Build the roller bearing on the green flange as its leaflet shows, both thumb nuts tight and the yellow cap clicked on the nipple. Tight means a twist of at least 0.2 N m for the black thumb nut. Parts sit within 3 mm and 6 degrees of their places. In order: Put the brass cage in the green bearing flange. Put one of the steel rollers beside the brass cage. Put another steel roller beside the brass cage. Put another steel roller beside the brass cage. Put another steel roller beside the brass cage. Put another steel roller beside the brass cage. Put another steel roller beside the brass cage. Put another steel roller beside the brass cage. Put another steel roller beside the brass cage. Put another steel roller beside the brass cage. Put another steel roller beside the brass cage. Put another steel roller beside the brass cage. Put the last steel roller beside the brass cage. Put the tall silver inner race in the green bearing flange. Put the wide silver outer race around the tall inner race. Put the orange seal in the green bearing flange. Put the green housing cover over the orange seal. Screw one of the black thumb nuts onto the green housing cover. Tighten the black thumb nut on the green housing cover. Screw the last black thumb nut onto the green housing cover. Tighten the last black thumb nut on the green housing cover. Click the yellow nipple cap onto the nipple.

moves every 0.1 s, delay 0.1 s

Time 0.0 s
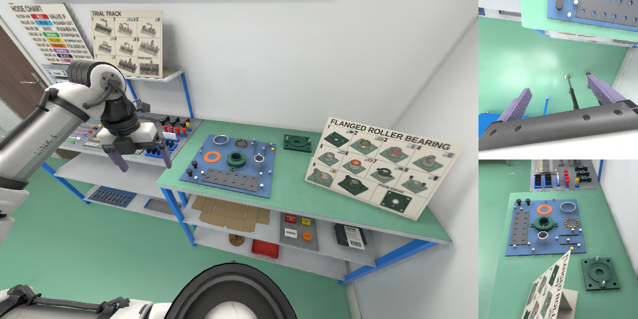C543 R438583330500600500599500511110e412561251 E493543

hold
B503498496
B512492487
B525484473
B536476460
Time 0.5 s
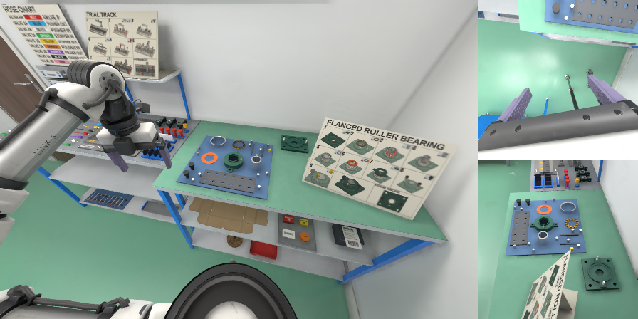C543 R438583330500600500599500511110e413561252 E493543

B545469450
B550465444
B552464442
B550465443
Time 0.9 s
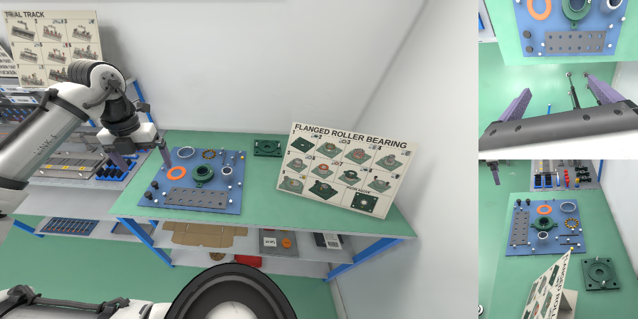C543 R438583330500600499599500511110e410561246 E493543

B546468448
B538473457
B528481468
B516489482
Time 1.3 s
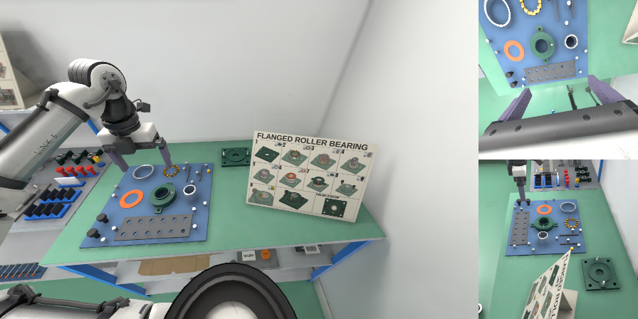C543 R438583330499600499599501511110e411561249 E493543

hold
hold
hold
hold
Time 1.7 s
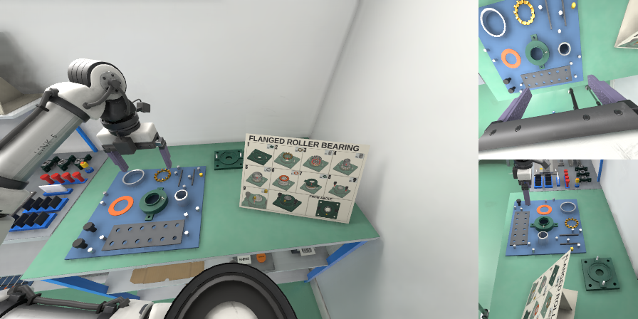C543 R438583330500600500599500511110e412561251 E493543

hold
hold
hold
E501500
E516503
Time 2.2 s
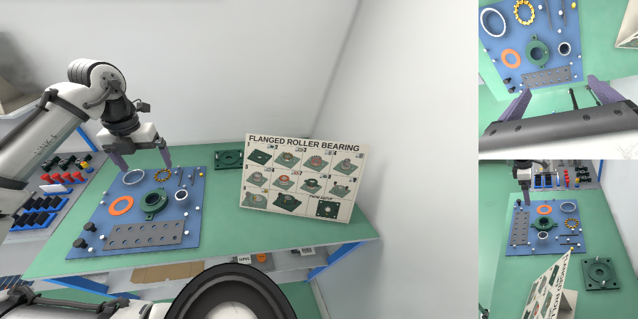C543 R438583330500600500599500511110e412561251 E494543

E545509
E578516
E602522
E607523
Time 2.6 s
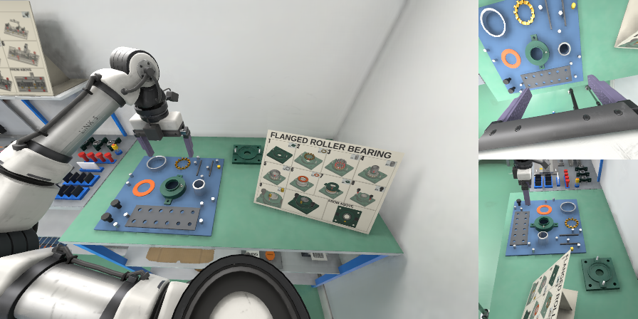C546 R465582344500600500599500486110e420560273 E508546

E590519
E557512
hold
hold
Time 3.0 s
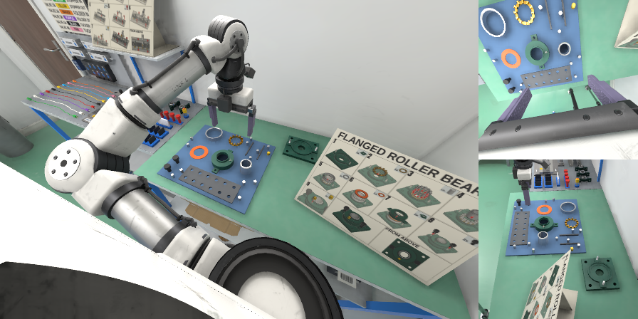C550 R501581351500600500590500456110e437559297 E526550

hold
hold
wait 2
R500499504500501500480e501496500
R501500508500502500500e502490499
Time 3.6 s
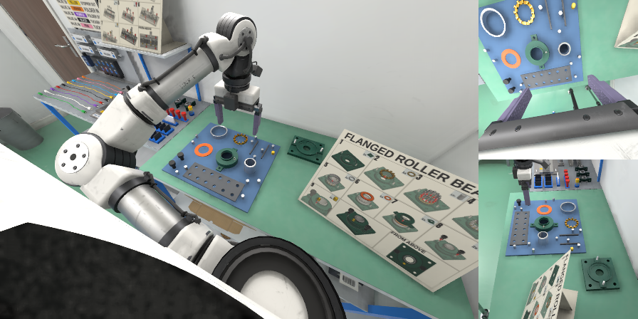C550 R502581351500600500590500456110e438558298 E526550

R501510517500504500500e504486500
R501522526500506500500e505486501
R501531533500508500500e508485504
R502536535501508500500e510496511
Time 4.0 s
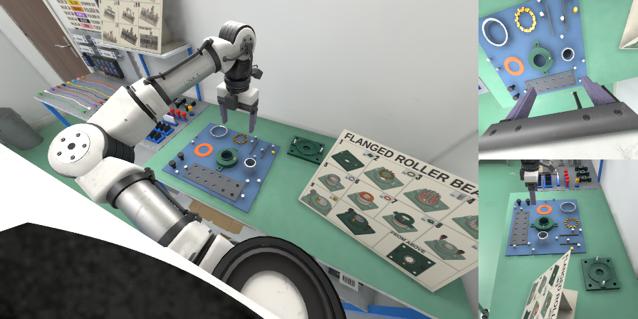C550 R502590362500600499585500447090e441552299 E526550

R502538536501508500500e510511518
R502539537500509500500e511521522
R502539537500509500500e513522523
R502540536501509500500e514522522
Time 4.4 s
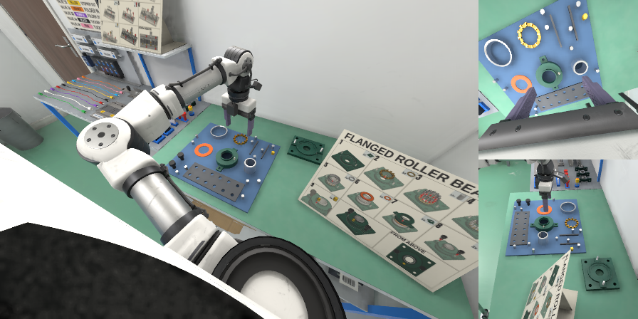C550 R503604375500600499579500439090e446558307 E526550

R502539536501508500500e515523521
R502539536501508500500e517522521
R503540537501509500500e519521520
R502540536501509500500
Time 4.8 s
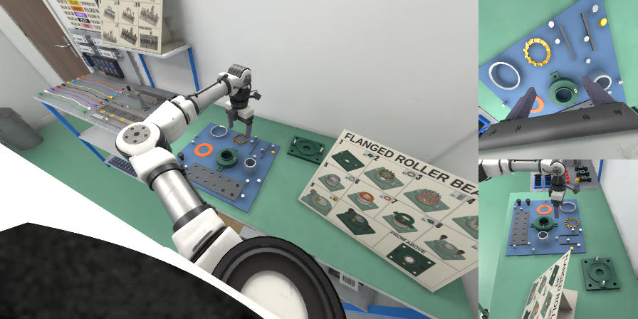C550 R504620390500600500571500430090e453567316 E526550

R502539534500508500500
R502536531500507500500
R502528522501505500500
R501520513501503500500
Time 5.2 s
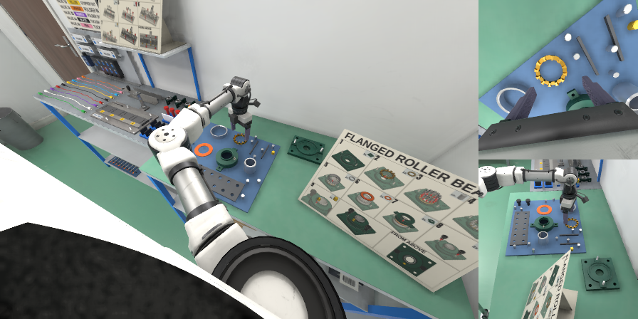C550 R505635403500600500563500423090e461575323 E526550

R500510505
hold
hold
hold
hold
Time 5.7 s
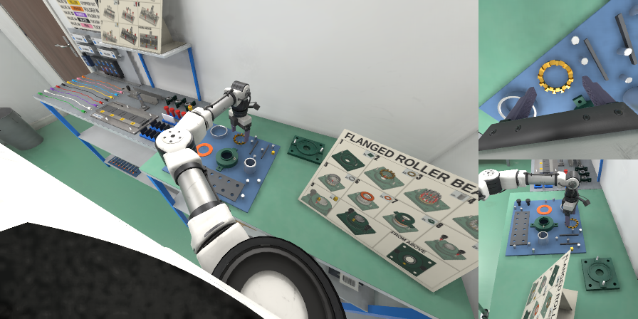C550 R505636404500600500563500422090e462577324 E526550

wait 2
R501502503500503500500
R502505505500505500500
R503510505500505500500
R501514503500503500500
R501514502500502500500
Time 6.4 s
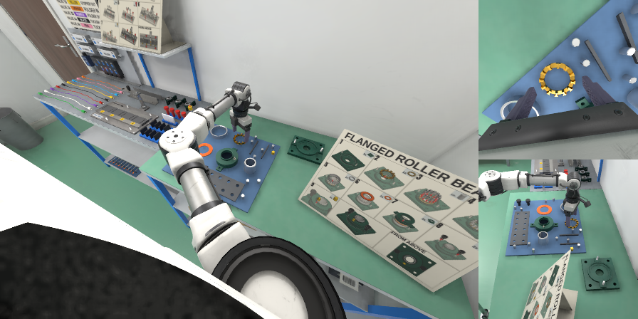C550 R505640406500600500558500419090e464579325 E526550

R500511501
hold
R500502500
hold
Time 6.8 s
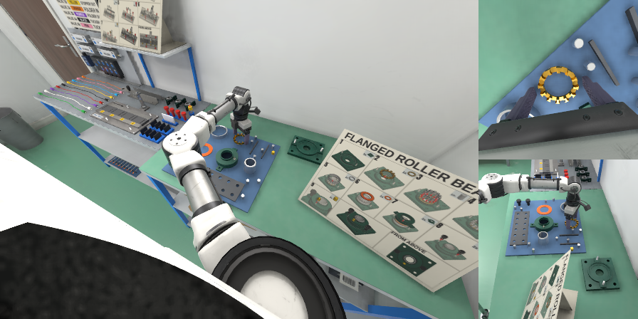C550 R506643406500600500557500418090e465581325 E526550

hold
R500500500500500500481
hold
hold
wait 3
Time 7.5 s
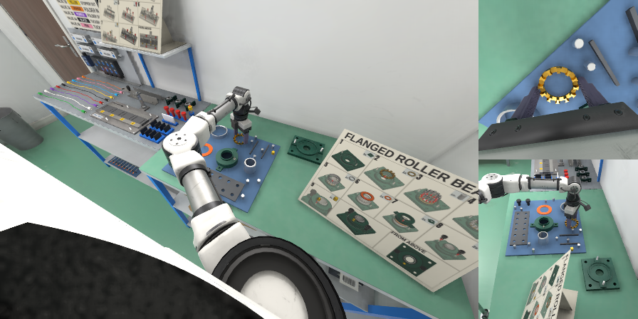C550 R506643406500600500557500418075e465581325 E526550

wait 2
R500493500
R501485499
R507478498
R516476497
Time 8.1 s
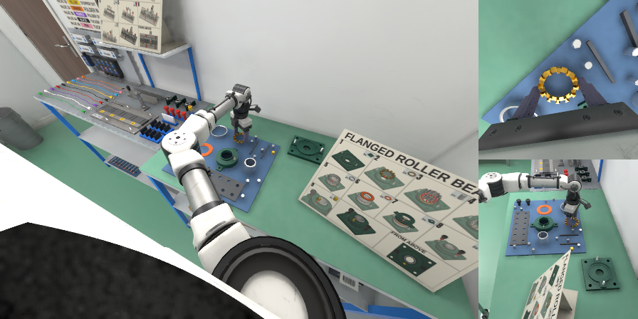C550 R507637405500600500557500418075e465578325 E526550

R532482494
R545490491500501500500e516494509
R552496490e519495509
R554497490500501500500e523497511
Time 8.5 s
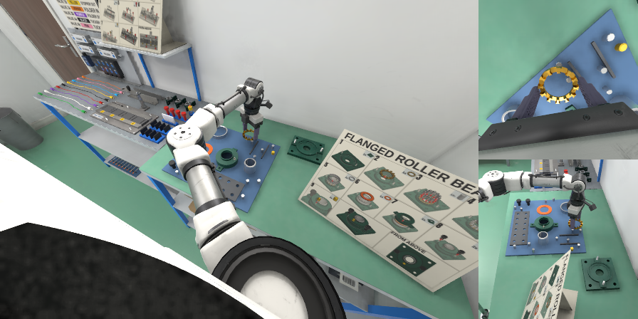C550 R523633402500600500557500418075e470576328 E526550

R554498489e525500511
R554497489500501500500e526498510
R553499489500501500500e530499511
R554497490e533498511
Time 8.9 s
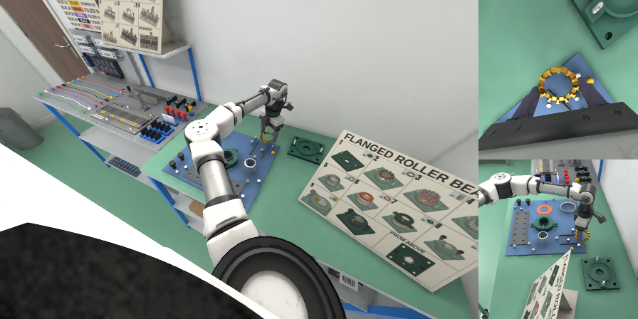C550 R545632398500600500556500417075e482575333 E526550

R554499489e533500509
R554497489500501499500e537498510
R554499489e537499507
R554499489500501500500
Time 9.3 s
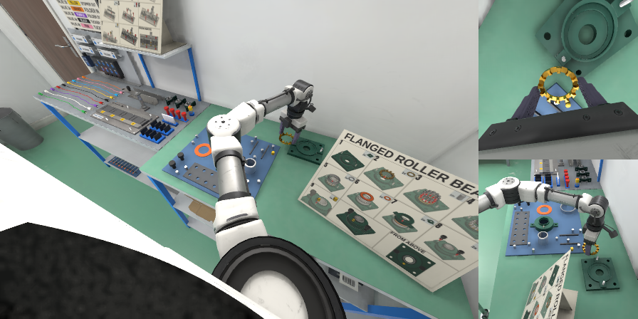C550 R570632393500600500555500416075e497575336 E526550

R552499490500501500500
R548500490
R535503493
R522505495
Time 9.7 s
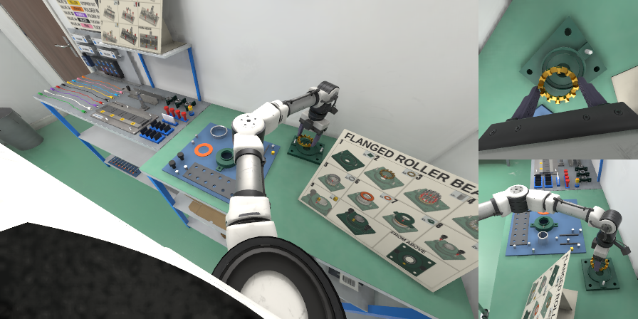C550 R587632389500600500554500416075e512576337 E526550

R510504498
hold
hold
R500499500500501500500
hold
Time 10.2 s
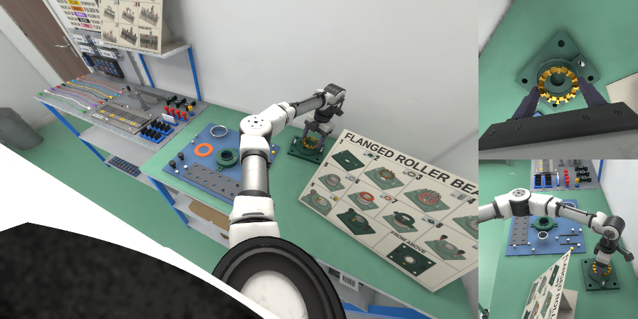C550 R589633389500600500554500416075e514577337 E526550

hold
hold
R499501500
R499503500
R498505500
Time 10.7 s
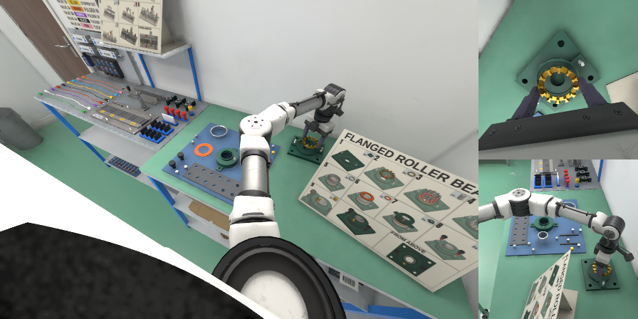C550 R589633389500600500553500415075e514577337 E526550

R498505500
R498505500e498499501
R499505500e499499501
R499505500e499500501
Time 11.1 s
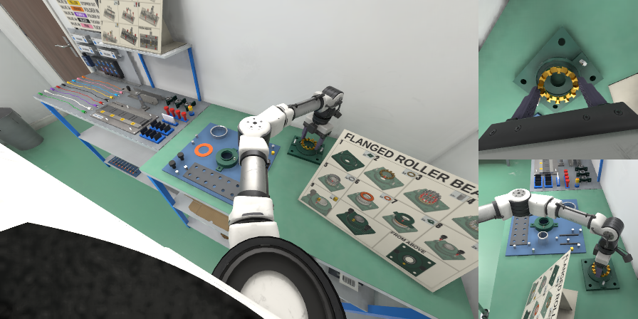C550 R588636389500600500553500415075e513577337 E526550

R499506500
R500506500
R500506500
R500506500
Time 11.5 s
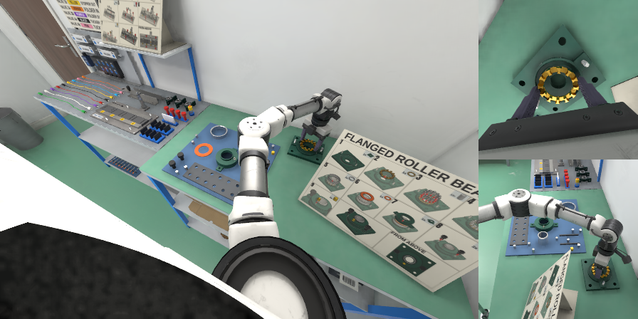C550 R588638389500600500553500415075e513578337 E526550

R500505500
R500505500
R500505500
R500505500
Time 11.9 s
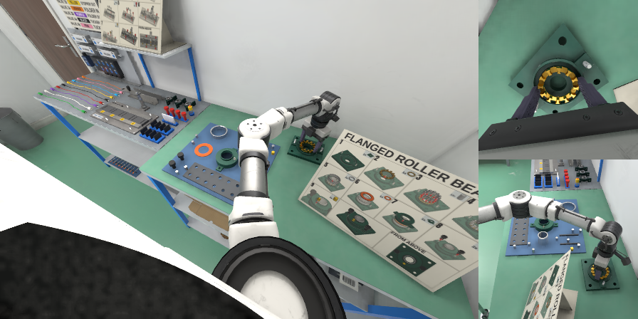C550 R588641389500600500553500415075e513580337 E526550

R500505500
hold
hold
R500500500500500500500
hold
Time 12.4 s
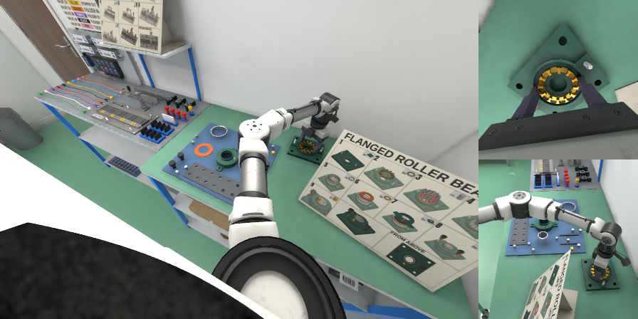C550 R588641389500600500554500416075e513580337 E526550

hold
hold
R500501500500500500514
R500501500500500500507
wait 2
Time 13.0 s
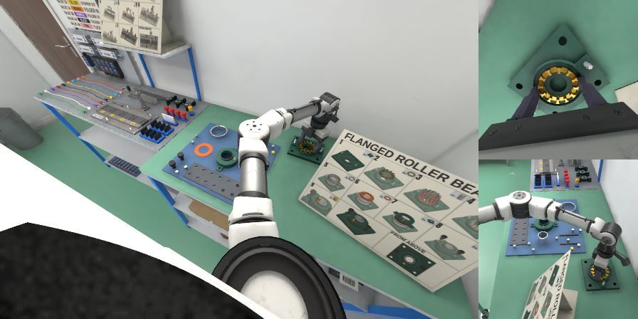C550 R588641389500600500554500416082e513580337 E526550

R500498501
R499493500
R499486500
R496477500
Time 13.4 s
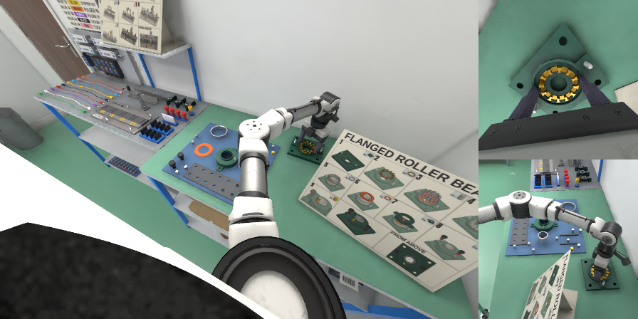C550 R588638389500600500554500416082e513579337 E526550

R489474502
R473480504e477489500
R458491506500500500460e465494499
R449497507500500500460e457496496
